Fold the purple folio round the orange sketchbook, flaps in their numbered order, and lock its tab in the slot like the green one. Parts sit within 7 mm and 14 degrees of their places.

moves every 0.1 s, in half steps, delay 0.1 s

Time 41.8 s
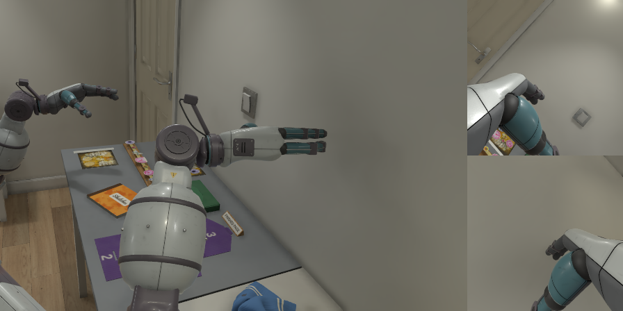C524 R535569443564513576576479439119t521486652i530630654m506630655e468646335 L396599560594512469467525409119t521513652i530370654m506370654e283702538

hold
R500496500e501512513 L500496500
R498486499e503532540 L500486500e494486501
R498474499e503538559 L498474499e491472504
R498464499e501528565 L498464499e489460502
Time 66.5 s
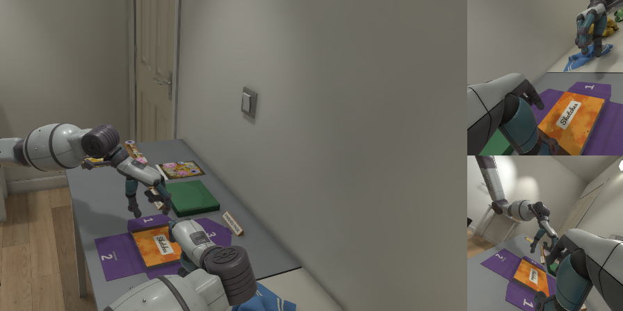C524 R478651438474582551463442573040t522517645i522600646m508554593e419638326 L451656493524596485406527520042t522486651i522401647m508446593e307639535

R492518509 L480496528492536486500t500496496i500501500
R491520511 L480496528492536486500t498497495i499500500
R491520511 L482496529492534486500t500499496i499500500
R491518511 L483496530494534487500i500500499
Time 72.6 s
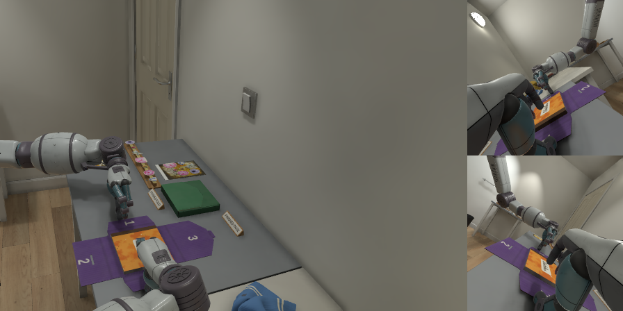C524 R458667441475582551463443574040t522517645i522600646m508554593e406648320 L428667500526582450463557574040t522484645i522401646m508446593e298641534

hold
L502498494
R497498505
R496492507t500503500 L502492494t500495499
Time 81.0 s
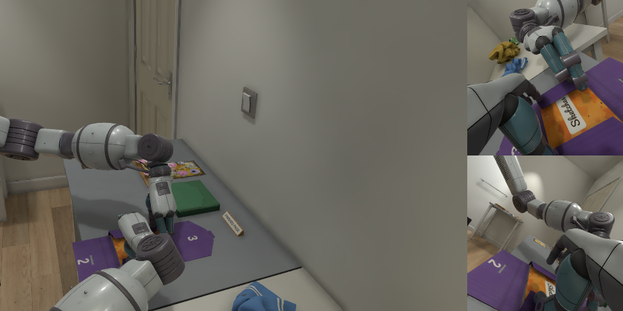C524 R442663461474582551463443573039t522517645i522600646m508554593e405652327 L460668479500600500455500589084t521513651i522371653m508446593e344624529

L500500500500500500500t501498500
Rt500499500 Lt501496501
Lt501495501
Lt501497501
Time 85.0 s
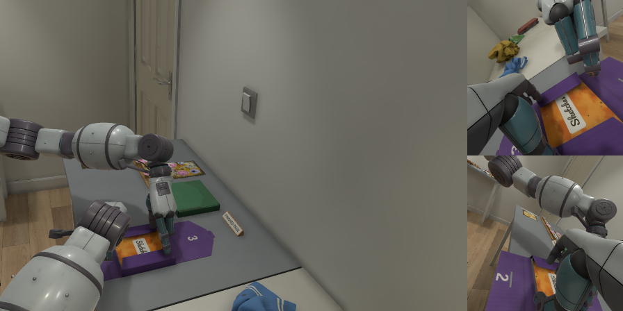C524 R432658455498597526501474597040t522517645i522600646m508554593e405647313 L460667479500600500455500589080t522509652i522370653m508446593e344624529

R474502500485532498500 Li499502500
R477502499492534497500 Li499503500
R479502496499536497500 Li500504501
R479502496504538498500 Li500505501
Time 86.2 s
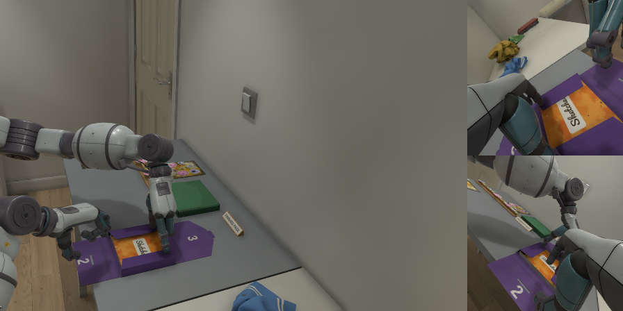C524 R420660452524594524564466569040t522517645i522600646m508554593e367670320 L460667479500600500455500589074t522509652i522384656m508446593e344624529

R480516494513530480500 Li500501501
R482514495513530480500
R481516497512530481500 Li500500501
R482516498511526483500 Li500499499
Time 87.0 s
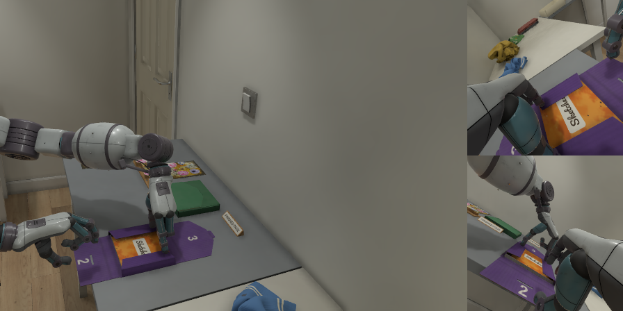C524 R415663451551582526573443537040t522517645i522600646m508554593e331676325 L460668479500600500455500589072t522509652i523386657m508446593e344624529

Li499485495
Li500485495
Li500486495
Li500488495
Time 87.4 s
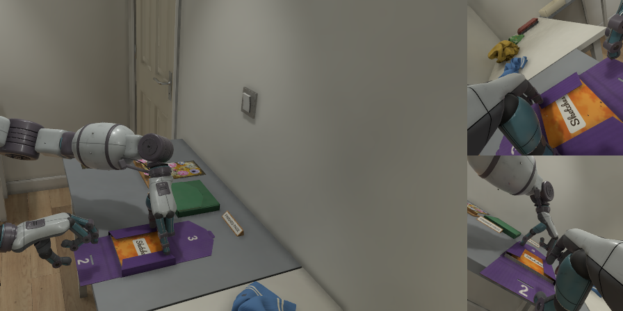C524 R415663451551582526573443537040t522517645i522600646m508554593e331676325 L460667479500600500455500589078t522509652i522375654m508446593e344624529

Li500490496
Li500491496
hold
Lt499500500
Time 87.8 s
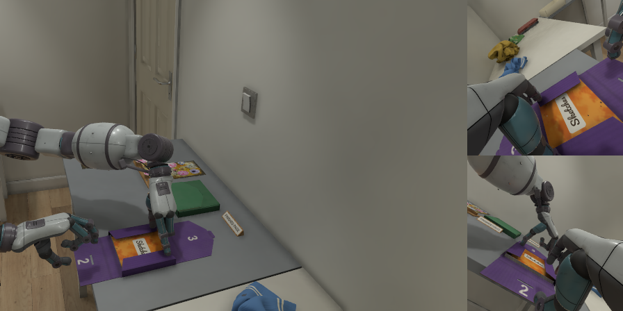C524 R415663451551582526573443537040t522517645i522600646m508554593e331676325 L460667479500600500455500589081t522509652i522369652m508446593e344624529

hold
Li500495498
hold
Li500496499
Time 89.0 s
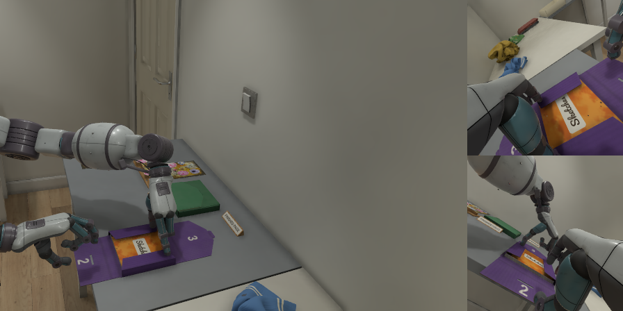C524 R415663451551582526573443537040t522517645i522600646m508554593e331676325 L460668479500600500455500589079t522509652i522373654m508446593e344624529

Li500496499
Li500496498
Li500496499
hold
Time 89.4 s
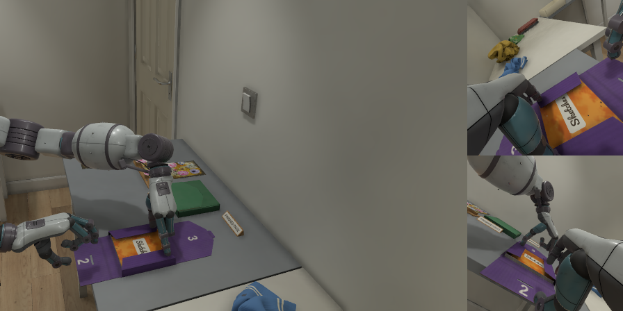C524 R415663451551582526573443537040t522517645i522600646m508554593e331676325 L460667479500600500455500589081t522509651i522370652m508446593e344624529

hold
hold
Li500501500
hold
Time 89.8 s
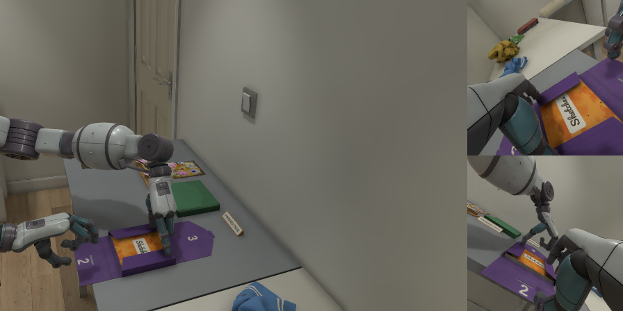C524 R415663451551582526573443537040t522517645i522600646m508554593e331676325 L460667479500600500455500589082t522509651i521369652m508446593e344624529

Li500501500
L500502500i500501500
Li500503501
Li500505501
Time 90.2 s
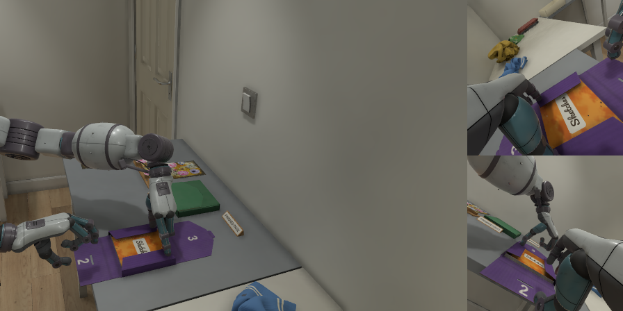C524 R415663451551582526573443537040t522517645i522600646m508554593e331676325 L460668479500600500455500589081t522509651i521370652m508446593e344624529

Li501506502
Li501507502
Li501507502
Li501507502
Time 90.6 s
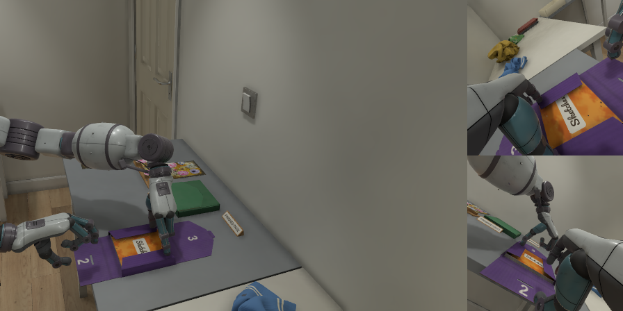C524 R415663451551582526573443537040t522517645i522600646m508554593e331676325 L460668479500600500455500589077t522509651i522377654m508446593e344624529

Li500506502
Li500505501
Li500504501
Lt501500500
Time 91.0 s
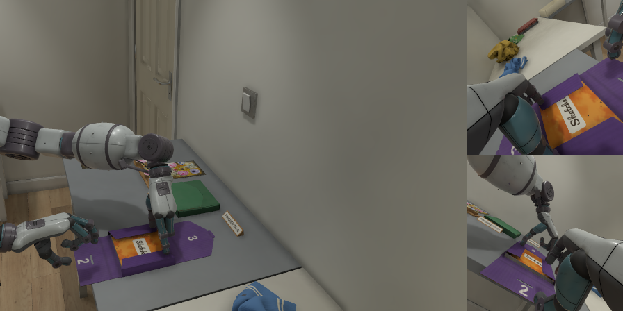C524 R415663451551582526573443537040t522517645i522600646m508554593e331676325 L460668479500600500455500589074t522509651i522383656m508446593e344624529

hold
hold
Lt501500500i499500500
Lt502500500i500499500
Li499499499
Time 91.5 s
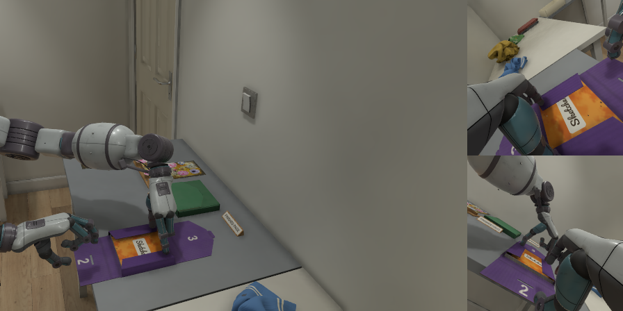C524 R415663451551582526573443537040t522517645i522600646m508554593e331676325 L460668479500600500455500589074t523509651i522383656m508446593e344624529

Lt502500500i500498499
Lt502500500i500498499
Li500498500
Lt502500500i500499500
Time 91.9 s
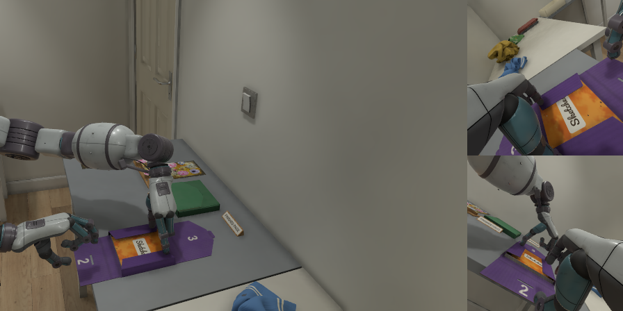C524 R415663451551582526573443537040t522517645i522600646m508554593e331676325 L460668479500600500455500589075t525509651i522381655m508446593e344624529

hold
hold
Li500501500
hold
hold
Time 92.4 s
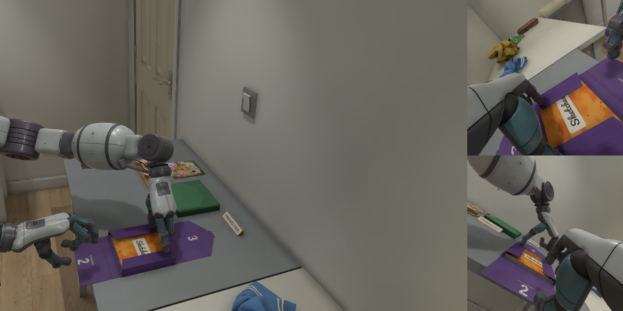C524 R415663451551582526573443537040t522517645i522600646m508554593e331676325 L460668479500600500455500589075t526509651i522381655m508446593e344624529

hold
hold
Li500502501
hold
hold
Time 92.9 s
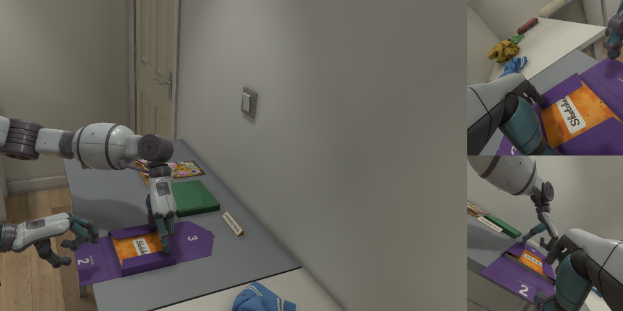C524 R415663451551582526573443537040t522517645i522600646m508554593e331676325 L460668479500600500455500589075t526509651i522382656m508446593e344624529

hold
Li501500500
hold
Li501499499
Li500498499
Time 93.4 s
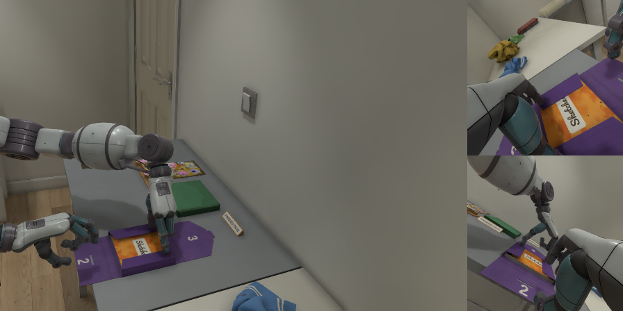C524 R415663451551582526573443537040t522517645i522600646m508554593e331676325 L460668479500600500455500589075t526509651i523382656m508446593e344624529

hold
Li500499500
Li500500501
hold
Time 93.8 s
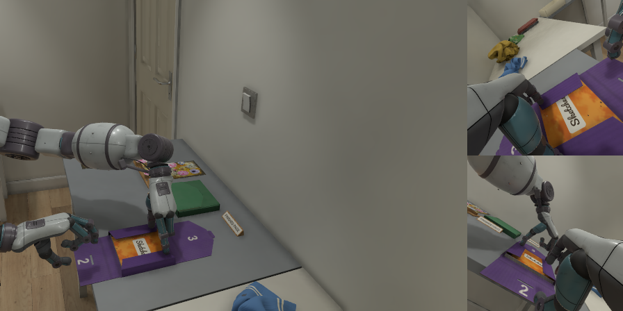C524 R415663451551582526573443537040t522517645i522600646m508554593e331676325 L460667479500600500455500589076t526509651i522381655m508446593e344624529

Li500501500
hold
Li499499499
hold
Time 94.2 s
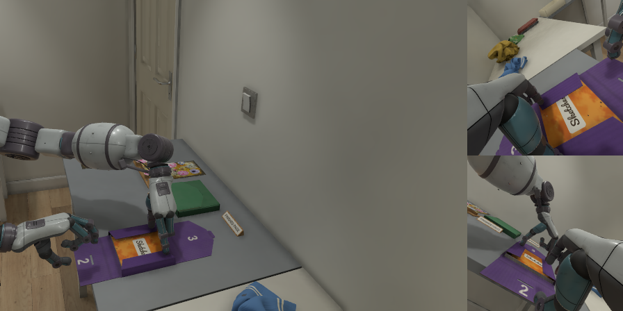C524 R415663451551582526573443537040t522517645i522600646m508554593e331676325 L460668479500600500455500589075t526509651i522381655m508446593e344624529

hold
hold
hold
hold
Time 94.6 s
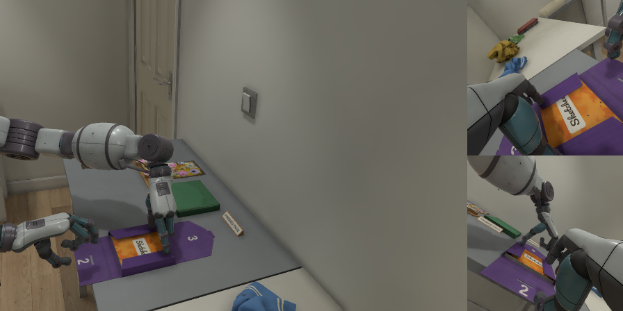C524 R415663451551582526573443537040t522517645i522600646m508554593e331676325 L460668479500600500455500589076t526509651i522380655m508446593e344624529

Li500501500
hold
hold
Li500502501
hold
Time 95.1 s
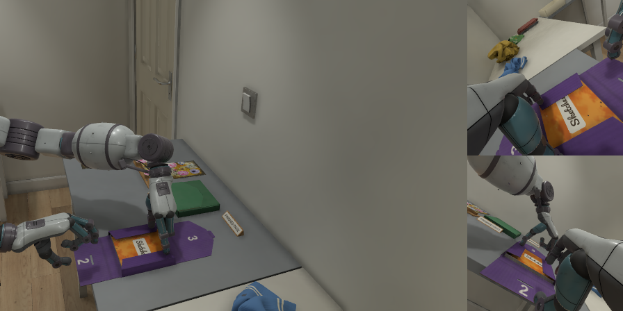C524 R415663451551582526573443537040t522517645i522600646m508554593e331676325 L460668479500600500455500589076t526509651i522381655m508446593e344624529

Li501503501
hold
R501516503 Li501501500
R502538508
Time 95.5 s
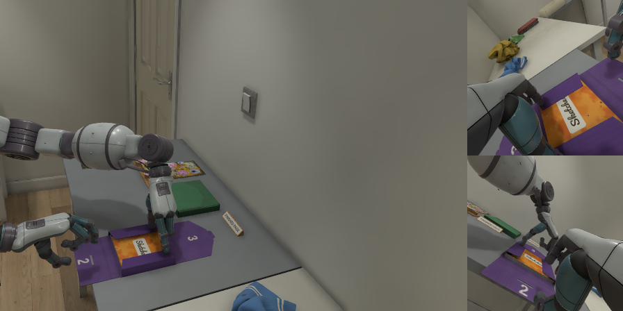C524 R415664451551582526573443537040t522517645i522600646m508554593e331676325 L460668479500600500455500589075t526509651i522383656m508446593e344624529

R506548509 Li500499500
R511546509e498500496
R516532508e509500501
R522518510e516502508
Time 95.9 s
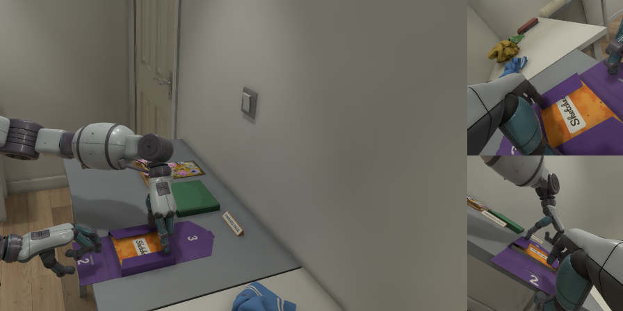C524 R418674453551582526573443537040t522517645i522600646m508554593e330676325 L460667479500600500455500589075t526509651i522382656m508446593e344624529

R526502512e521504516 L500504500i500499499
R525490513e524504518 L500506500i500498499
R519476512e524502518 L500506500
R511462505e521502516 L500508500i500499500
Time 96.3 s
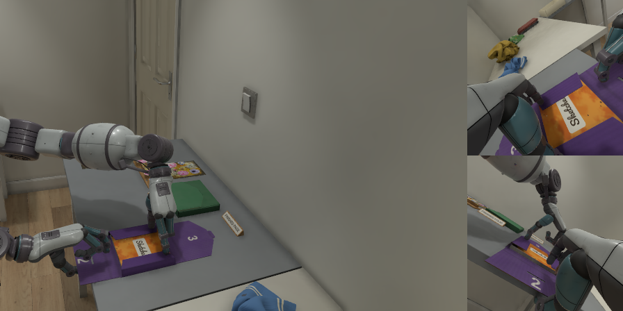C524 R422671456551582526573443537040t522517645i522600646m508554593e335677328 L460668479500600500455500589075t526509651i522381655m508446593e344624529

R512454500501500498500e519502512
R517448499503500495500e522502510
R528448501504500490500e529500511
R534450503504500490500e533500512 Li500501500
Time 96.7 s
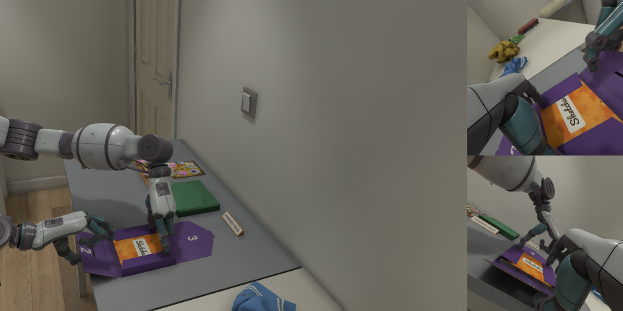C524 R426661456554580527571439536040t522516645i522600646m508554593e339677331 L460668479500600499455501589075t526509651i522381655m508446593e344625529

R540454509505500489500e535500515
R542462512506500490500e534500514
R547474516505500492500t500501499e534500517 Li500502501
R550484518504500493500e535498520
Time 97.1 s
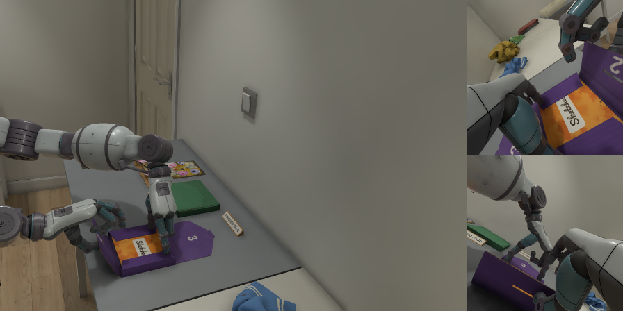C524 R435653458559575530567433534040t522516645i522600646m508554593e347677334 L460668479500600499455501589075t526509651i522381655m508446593e344625529

R538492515e526498514
R517498506e511498505
Re503500499 Li500501500
hold
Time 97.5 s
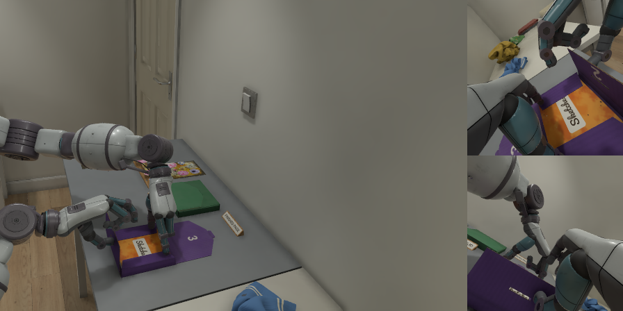C524 R439652460561573531566432533040t522517644i522600646m508554593e350677336 L460668479500600499455501589075t526509651i522382656m508446593e344624529

Li500500499
Rt500500501 Li500499500
hold
hold
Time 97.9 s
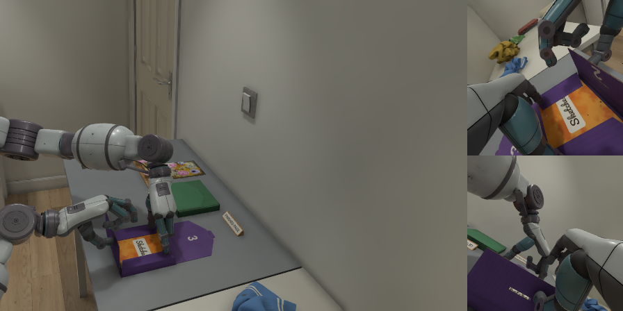C524 R439652460561573531566432533040t522517645i522600646m508554593e350677336 L460668479500600499455501589075t526509651i522381655m508446593e344625529

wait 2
Rt499501500
Li500498499
hold
Li500497499
hold
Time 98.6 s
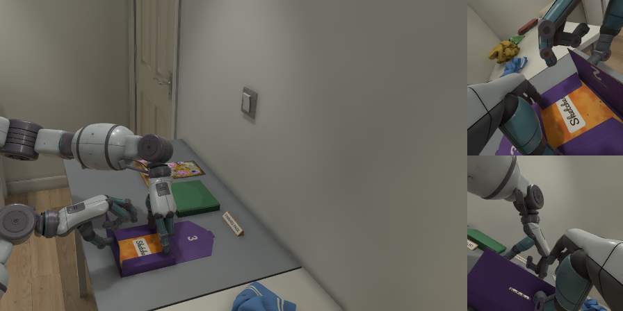C524 R439652460561573531566432533039t522517645i522600646m508554593e350677336 L460668479500600499455501589075t526509651i522381655m508446593e344625529

Li500499500
hold
Rt500500499 Li500501500
hold
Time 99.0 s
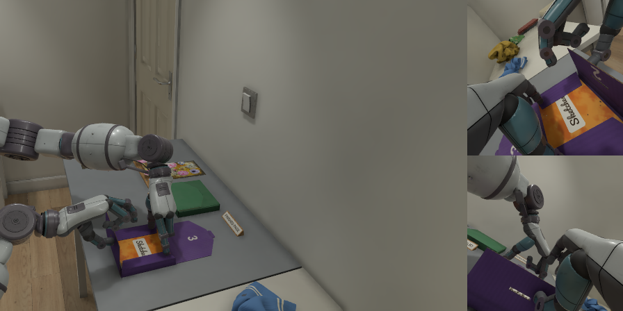C524 R439652460561573531566432533039t522517645i522600646m508554593e350677336 L460668479500600499455501589076t526509651i522380655m508446593e344625529

hold
hold
Li500502501
Li500503501
hold
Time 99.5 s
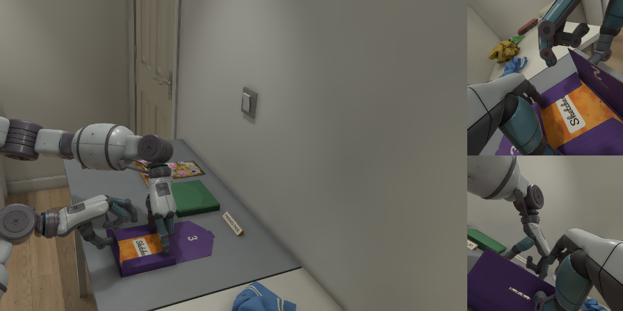C524 R439652460561573531566432533040t522517644i522600646m508554593e350677336 L460668479500600499455501589076t526509651i522380655m508446593e344625529

Lt499500500
Rt500500501
hold
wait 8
R514506511
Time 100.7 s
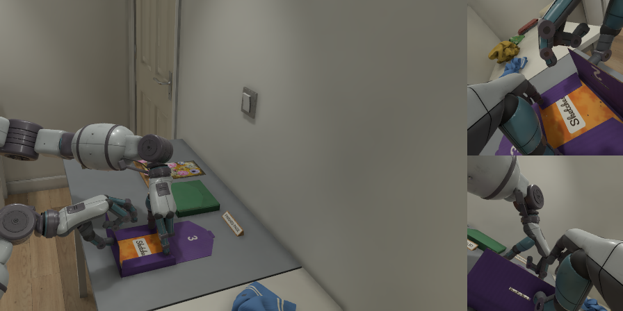C524 R439652460561573531566432533040t522517645i522600646m508554593e350677336 L460668479500600499455501589076t526509651i522381655m508446593e344625529

R525510521501500498500 Li501502500
R528516523500498496500t500500499 Lt499500500
R524520515503498492500
R520524510505500492500 Li501502501
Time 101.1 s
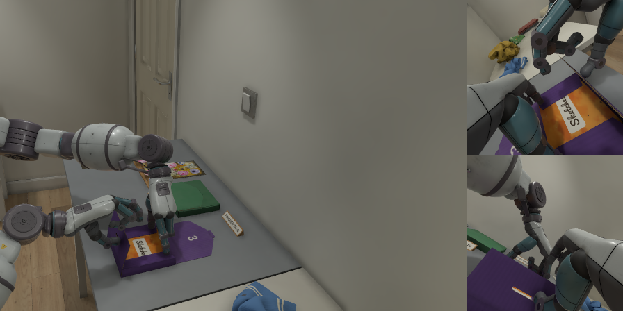C524 R444654464563571532563430533040t522517644i522600646m508554593e352677338 L460668479500600499455501589076t526509651i522381655m508446593e344625529

R516526508505500492500e489502498 Li501504501
R515528507e494500498 Li500503501
R511526505t500499501e496500500 Li500503501
R503508502e497500501 L500504500i500503501
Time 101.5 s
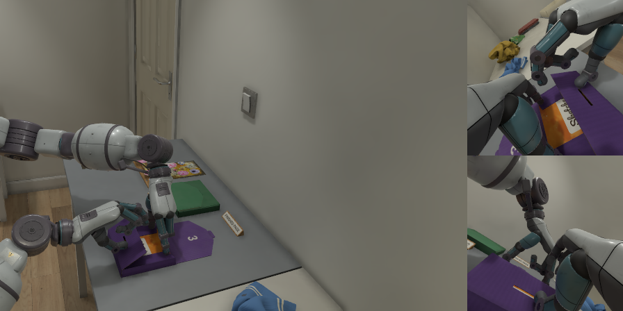C524 R447658465565568533561427531039t522518644i522600646m508554593e351677338 L460668479500600499455501589075t525509651i522381655m508446593e344625529

R496492500e501500498 L499500502
R485474493498500503500e507498497 L499498502500500500500
R475464487496500507500e508498495 L500496500i500501500
R464462482497500508500t500498500e502498494 L500494500498500499500i500499500
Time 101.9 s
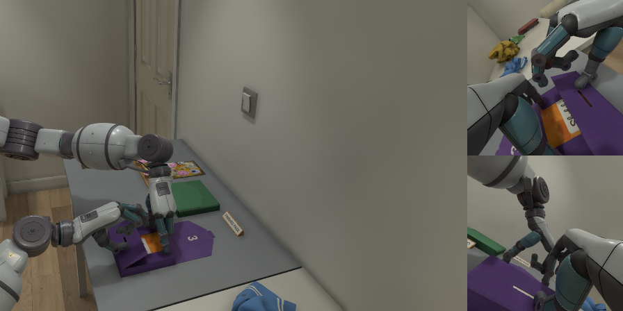C524 R445656464564570532562428532040t522517645i522600646m508554593e352677338 L460667479500600499455501589075t525509651i522383656m508446593e343624530

R461472480497500508500 L500494500
R475486487497500505500 Li501498499
R492496495t500501500 Li500498499
R500500500 Li500497499
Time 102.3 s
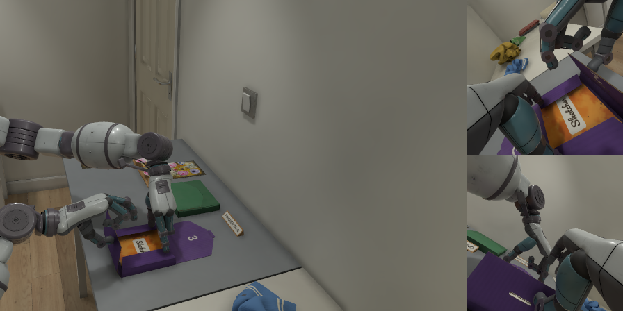C524 R439651461561573531565432533041t522515645i522600646m508554593e351677336 L460666479501600499455502589075t525510651i523382655m508446593e343624530

hold
Rt500501500 Li500499500
hold
Lt501499500i500501500
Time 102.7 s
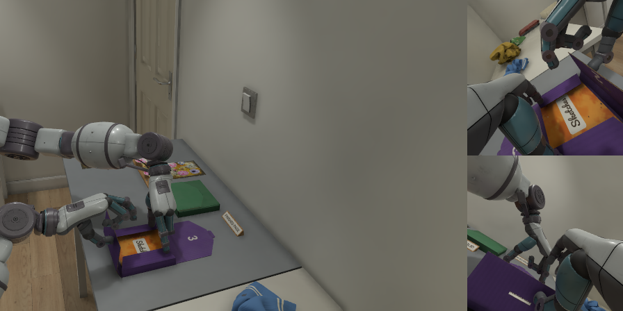C524 R439651461561573531565432534040t522517645i522600646m508554593e351677336 L460666479500600499455501589077t525510651i522379655m508446593e343624530

hold
hold
hold
Li499501500
